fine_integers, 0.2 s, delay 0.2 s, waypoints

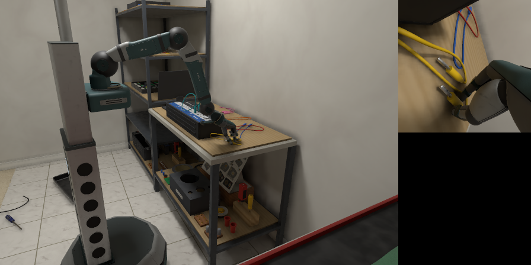R 627 -216 808, 10 -42 -90, 99 14 5, 3, tips 15 33 124, 16 58 125, 7 44 65. Base. Camera -190 -1230 1339, 48 80 -35, 86 -51 0
62712,-21568,80762,18151,20725,-3565,325,1526,3311,12421,1581,5824,12540,668,4449,6539,0,0,0

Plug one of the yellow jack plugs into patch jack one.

62934,-21880,80680,20090,20406,-2769,0,1626,4111,12121,1781,4924,12240,668,4488,6392,-15,0,6
